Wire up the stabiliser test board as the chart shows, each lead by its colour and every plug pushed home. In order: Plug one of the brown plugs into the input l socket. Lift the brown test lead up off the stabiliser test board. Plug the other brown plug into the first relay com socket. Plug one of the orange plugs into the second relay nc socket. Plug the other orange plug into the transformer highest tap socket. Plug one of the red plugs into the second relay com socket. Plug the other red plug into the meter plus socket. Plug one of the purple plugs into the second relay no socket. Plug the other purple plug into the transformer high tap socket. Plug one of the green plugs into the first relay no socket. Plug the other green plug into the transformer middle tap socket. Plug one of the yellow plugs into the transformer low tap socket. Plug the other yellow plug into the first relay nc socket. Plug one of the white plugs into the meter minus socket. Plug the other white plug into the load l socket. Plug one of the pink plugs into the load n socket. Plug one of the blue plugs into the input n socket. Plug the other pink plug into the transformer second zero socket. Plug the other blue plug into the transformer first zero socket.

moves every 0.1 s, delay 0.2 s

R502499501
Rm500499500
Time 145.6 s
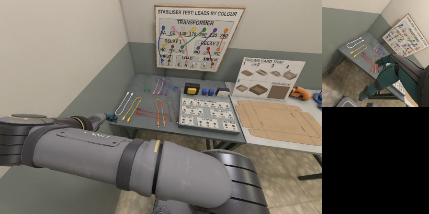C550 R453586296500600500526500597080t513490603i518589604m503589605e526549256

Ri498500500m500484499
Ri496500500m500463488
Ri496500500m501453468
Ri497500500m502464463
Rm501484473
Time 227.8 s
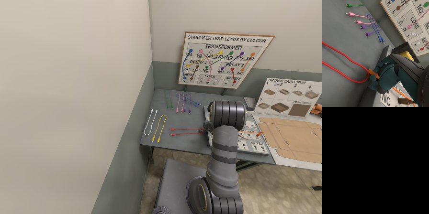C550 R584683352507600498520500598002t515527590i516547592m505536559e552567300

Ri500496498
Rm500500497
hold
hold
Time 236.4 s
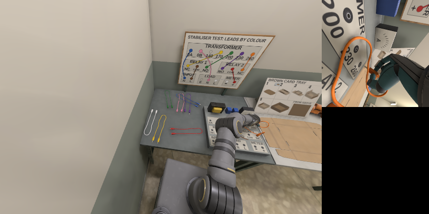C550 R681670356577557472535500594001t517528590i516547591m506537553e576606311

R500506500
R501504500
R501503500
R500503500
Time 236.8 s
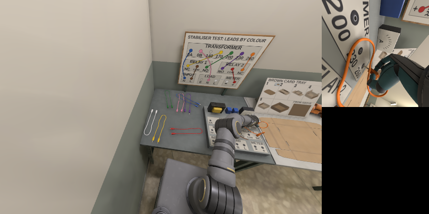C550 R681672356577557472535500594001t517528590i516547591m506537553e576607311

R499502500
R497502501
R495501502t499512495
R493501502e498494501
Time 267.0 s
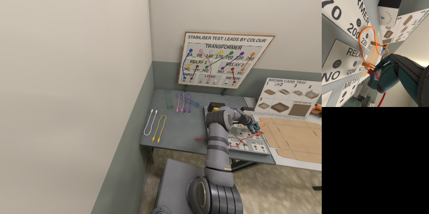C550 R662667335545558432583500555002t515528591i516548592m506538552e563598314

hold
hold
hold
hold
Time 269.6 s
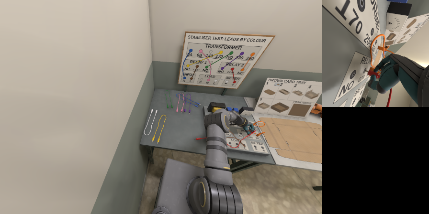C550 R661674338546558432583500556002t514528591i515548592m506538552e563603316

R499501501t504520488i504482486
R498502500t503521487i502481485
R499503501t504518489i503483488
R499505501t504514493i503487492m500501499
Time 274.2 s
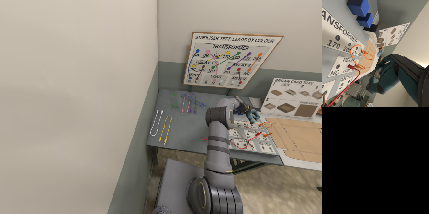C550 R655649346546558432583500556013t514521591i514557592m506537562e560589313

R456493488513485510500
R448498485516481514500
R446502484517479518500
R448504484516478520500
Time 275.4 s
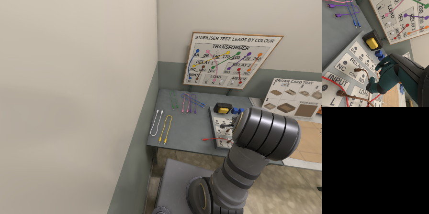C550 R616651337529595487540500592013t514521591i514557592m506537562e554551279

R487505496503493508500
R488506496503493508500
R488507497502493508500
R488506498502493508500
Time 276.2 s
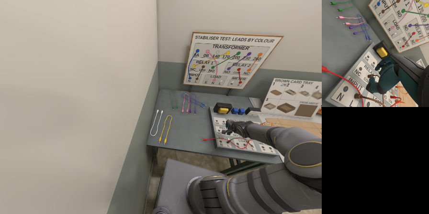C550 R606655334512599496523501597013t514521591i514557592m506537562e574552261

R472524493503484518500
R468532492503482521500
R469535493502483520500
R473534495501488514500
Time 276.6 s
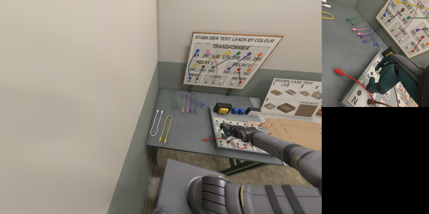C550 R598661332495600499508501600013t514521591i514557592m506537562e591562248

R478530497500493508500
R486520498
R493510499
hold
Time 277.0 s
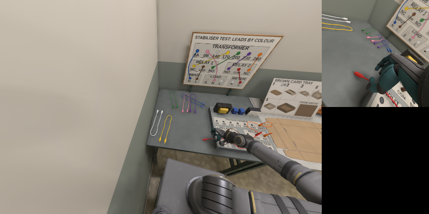C550 R588673330480598499494500600013t514521591i514557592m506537562e605583240

hold
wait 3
R500501501
hold
hold
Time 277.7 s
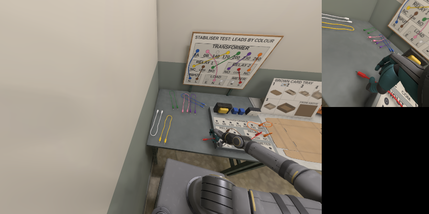C550 R587674330479598499494500600013t514521591i514557592m506537562e606583241

hold
R496509503500502500500
R491519505500504501500
R488526506499505502500
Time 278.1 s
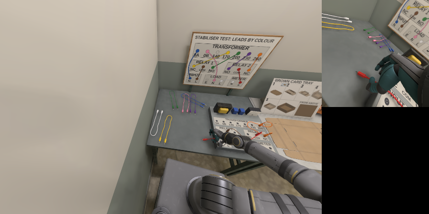C550 R587675330479598499494500600013t514521591i514557592m506537562e606583242

R489527506499505502500
R493524504
R497520503500502500500
R500516501
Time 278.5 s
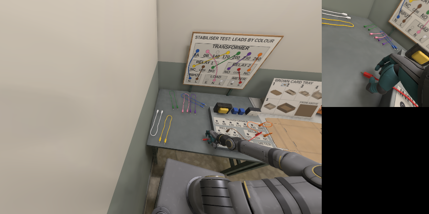C550 R583684332477597499500501600013t514521591i514557592m506537562e604578256

R500513500
R500508500
R500504501
hold
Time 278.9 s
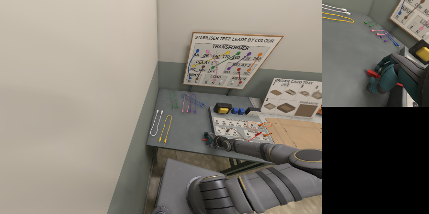C550 R582690332477597500501500600013t514521591i514557592m506537562e603578265

hold
hold
hold
Rt500501500i500499500
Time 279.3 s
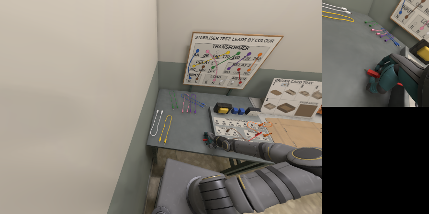C550 R582690333477597500501501600013t514521591i514557592m506537562e603578267

Rt501505500i501494500
hold
Ri500494500
Ri500494500
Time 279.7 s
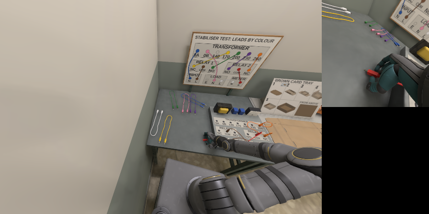C550 R582690333477597500501501600009t514523591i515554592m506537562e603578267

Rt500502500i501494500
Rt499497500i501494500
Ri501494499
Rt500502498i500498498
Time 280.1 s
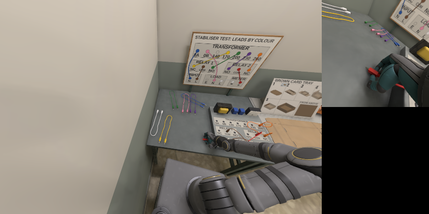C550 R582690333477597500501501600003t515526591i516547592m506537562e603578267

Rt501508497i501496496m500500498
Rm500500497
hold
Rt500503499i500498500m500500497
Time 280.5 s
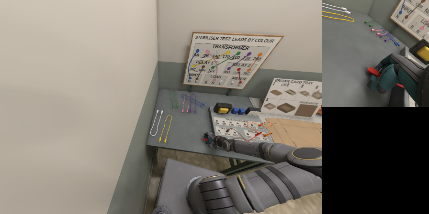C550 R582690333477597500501501600000t515528589i516543590m506537561e603578267

Ri500498500
Rt500504499i500496499m500500497
Rt500507498i501494497
Rt501508497i502493496m500500497
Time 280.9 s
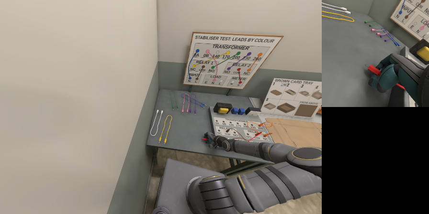C550 R582690333477597500501501600000t515531588i517541589m506537558e603578267

Rt501510496i502492495
Rt501511495i502491494m500500498
Rm500500498
Rt501504499i501498498m500500501
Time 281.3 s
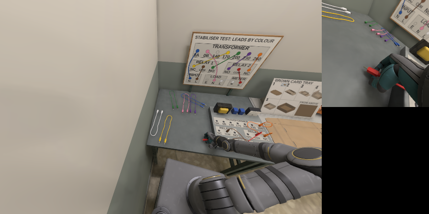C550 R582690333477597500501501600000t515532589i517540590m506537555e603578267

Rt499489504i498516504
Rt498476504i496526504m499500508
Rt498476503i496528503m499500508
Ri497519500m500500505
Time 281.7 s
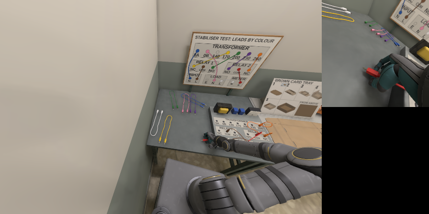C550 R582690333477597500501501600001t514528592i516548593m506537555e603578267

Rt500493499m500500502
Rt500497500
Ri500501500
hold
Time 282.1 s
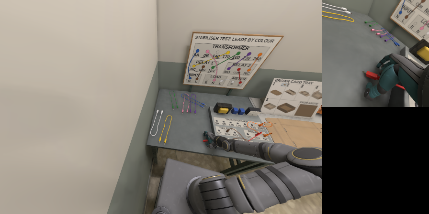C550 R582690333477597500501501600034t513508593i513572594m505536562e603578267

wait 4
R500497500
R500496500
hold
hold
hold
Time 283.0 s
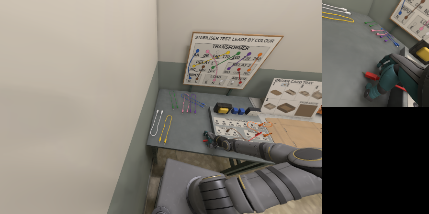C550 R582689333477597500501500600035t513507594i513572594m505536562e602578266

R504487498t500503497i500495497
R508474495500500501500t500504497
R511467494t500505497i500495498
R512469494t500502499i500499499
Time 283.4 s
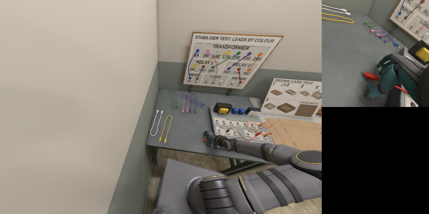C550 R583687332477597500501501600032t513508592i513569592m505536562e603577264

R510476496t500506499i501495499m500500499
R506484497t500502500i500499500m500500501
R503492499t501505499i501494499m500500499
Rt500499500i500501501m500500501
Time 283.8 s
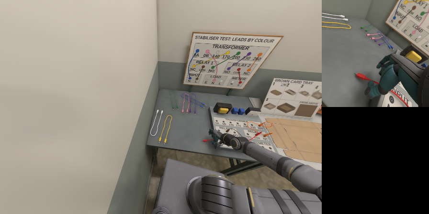C550 R587676330477597500501501600024t513514590i513565591m505536562e606581245

hold
hold
hold
hold
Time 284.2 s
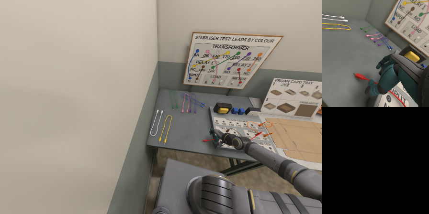C550 R587675330476597500501500600024t513514590i513565592m505536563e606582242

R500502501
hold
R500502501
hold
hold
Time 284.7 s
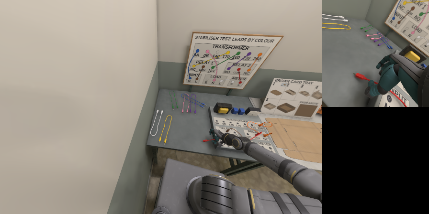C550 R587676330476597500501500600025t513513590i513565592m505536563e606582242

Ri500499500
Rt501504500i501495500
hold
Ri501495500
Ri500495500
Rt500502500
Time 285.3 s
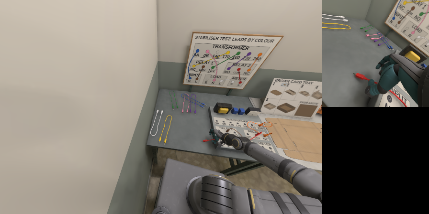C550 R587676330476597500501500600020t513516590i514562592m505536563e606582243

Rt500502500i500498500
Rt500504500
Rt500501500i500498499m500500499
Rt501504499i501494498m500500498
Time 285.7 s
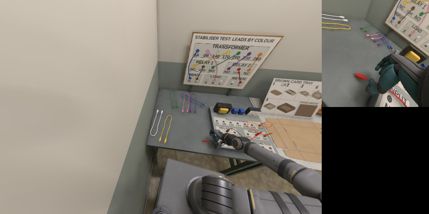C550 R587676330476597500501500600015t514519590i514557592m505536563e606582243

Rt501500500i500499500m500501500
Rt500501501i499502501m500500501
Rt500500501i499503501
hold
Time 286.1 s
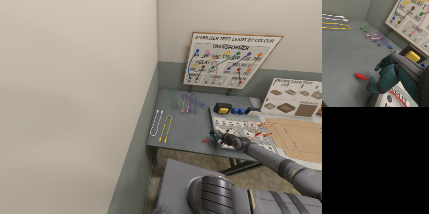C550 R587676330476597500501500600011t514522590i515554591m505536561e606582243

hold
R493509500500501497500
R486517499500502495500
R485520500500502493500e459449583
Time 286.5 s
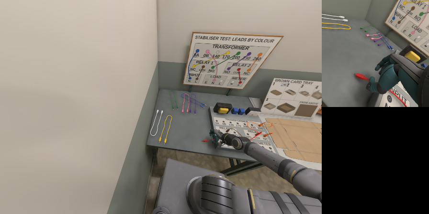C550 R587676330476597500501500600012t514522591i514557592m505536563e606582243

R491518502501502494500e466473567
R495520501501502494500e482495546
R498519500e493505530
R499516499
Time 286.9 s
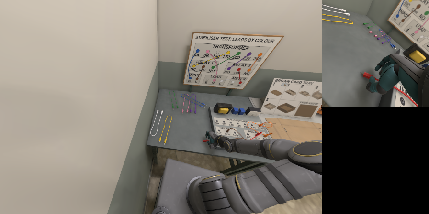C550 R583684330483599501503500600012t514522591i514557592m505536563e595568267

R500509500
R500504500
hold
hold
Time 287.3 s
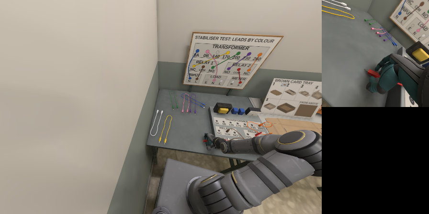C550 R582689330486599501504500600012t514522591i514557592m505536563e594570275

hold
hold
R500499500
hold
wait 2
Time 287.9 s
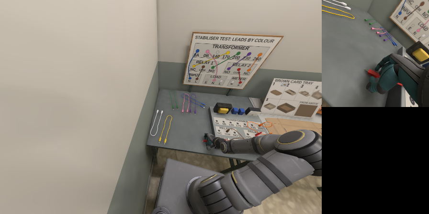C550 R582689330486599501504500600012t514522591i514557592m505536563e594570275

Rt500505500i500495500
hold
Ri500495500
Ri500495500
Rt500501500i500495500
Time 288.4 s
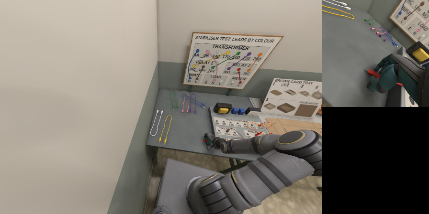C550 R582689330486599501504500600007t514525591i515554592m505536563e594570275

Rt500502500i501495500
Rt500498499i500499499
Rt501503497i501496497m500500499
Rt501507496i501493495m500500497
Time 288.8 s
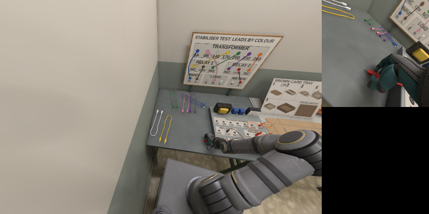C550 R582689330486599501504500600003t514527591i515549592m505536563e594570275

Rt501510495i502491495
Rm500500497
Rt500507497i501493497m500500497
Rt500505498i500495498
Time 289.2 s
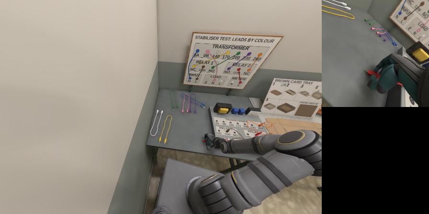C550 R582689330486599501504500600002t515527590i515548591m505536560e594570275

Rm500500497
Rt501505498
Rm500500497
hold
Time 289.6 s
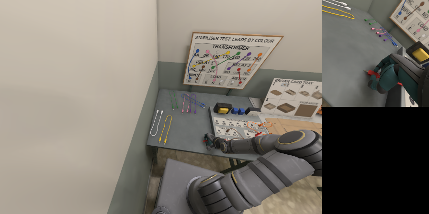C550 R582689330486599501504500600002t514527590i515548592m505536556e594570275

hold
Rt500502499i500497499
Rt499500500i500499500m500500501
Rt500499500i500501500
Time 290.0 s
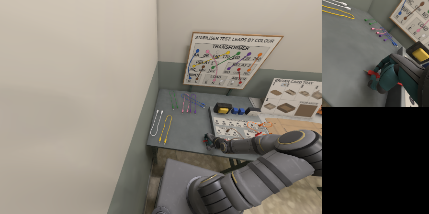C550 R582689330486599501504500600002t514527590i515548592m505536554e594570275

Rt500498500i500502500
Rt500497500i499503500
Rt500497500i500503500
hold
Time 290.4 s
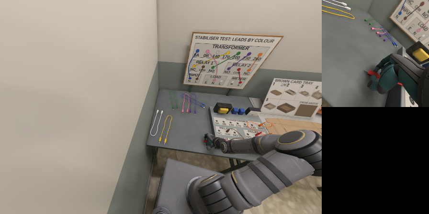C550 R582689330486599501504500600004t514526590i515549592m505536555e594570275

Rt500499500i499503500m500500503
R501500500t500501500i499503500m500500505
R502501500m500500505
R502502500m500500504
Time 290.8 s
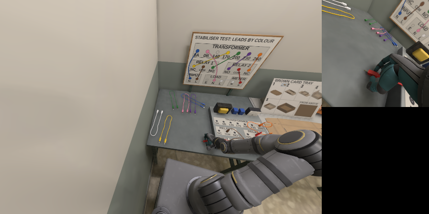C550 R582689330486599501504500600008t514524590i515553592m505536557e594570275

Rm500500502
hold
hold
Rt501502501i501497500m500500501
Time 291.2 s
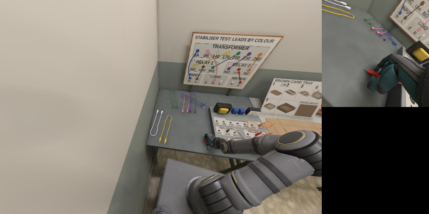C550 R582690330486599501504500600008t514525590i514555592m505536561e594571275

Rt501504501i501495500
Ri501495500
Rt500503500i500495500
Rt500498499i500499499
Rt500502497i501495497m500501499
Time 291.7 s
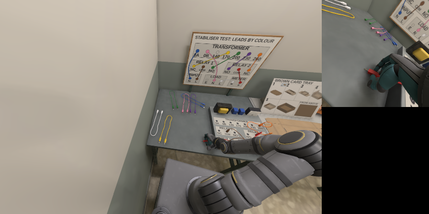C550 R583690330486599501504500600003t515527591i515551592m505536562e594571275

Rt501508495i502491494m500500498
Rt501511494i502490494m500500497
hold
Rt501509497i501491496m500500497
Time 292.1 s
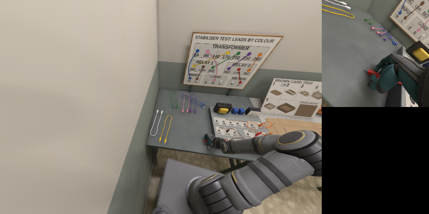C550 R583690330486599501504500600002t515528589i516548591m505536560e594571275

Rt500505499i500494497
Rt500503500i500495498m500500497
hold
Ri501495497m500500497
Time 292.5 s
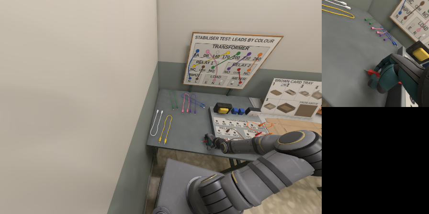C550 R583690330486599501504500600001t515529589i515548591m505536557e594571275

hold
hold
hold
Rm500501499
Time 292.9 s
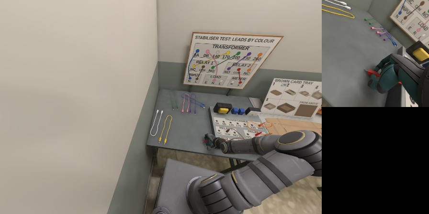C550 R583689330486599501504500600002t515528590i515548591m505536554e594571275

R500498501
R503486501
R507472501
R515458501500503497500
R524450502499507493500t501505498i501494497
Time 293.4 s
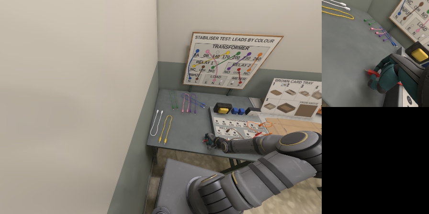C550 R583687330486599501504500600002t515528590i515548591m505537553e594570274

R534443504498511489500t501506497
R540440505498514487500t501507497i502492495
R546441504497517485500t501508497i502491495
R551446503496518484500t501509497i502490494
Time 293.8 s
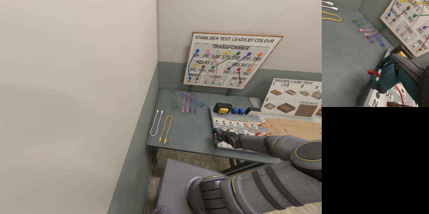C550 R593668331495600501514500599002t515528589i515548592m505537553e585558263

R557455501494519483500t501510496i502489493
R564463498493520482500
R568473494491521481500t502511495i503488493e489499519
R572482491490521481500e507506518
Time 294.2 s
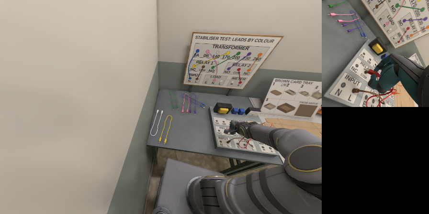C550 R613650331515599494536501593001t515529590i515548591m505537553e571550259

R575489487489521481500
R576492485488522482500
R574491482486522483500
R572489480485521484500
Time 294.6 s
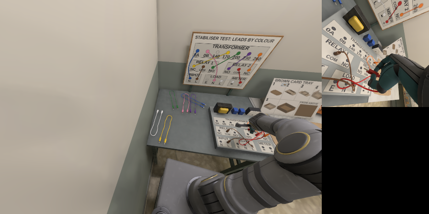C550 R639643327532591476559501581001t515529590i515548591m505537553e571551265

R572486478484520485500
R571488476484519487500
R564505477484518489500e536541523
R554528481485517491500
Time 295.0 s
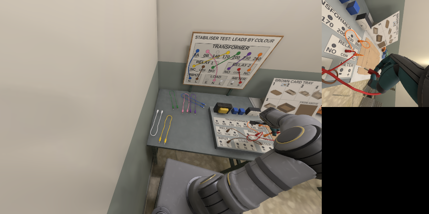C550 R666638319538578451579500562001t515529590i515548591m505537553e582559272

R536550488486515492500
R518563495488513493500
R505563500491508495500
R500556501494505497500
